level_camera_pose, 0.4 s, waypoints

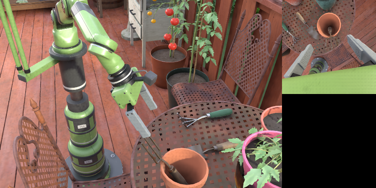R 21 505 554, 47 87 -10, -20 0 -98, 104. Camera 1506, 0 60 80, 100 0 0
R505626388547587490480500402104

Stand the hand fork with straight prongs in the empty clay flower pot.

done
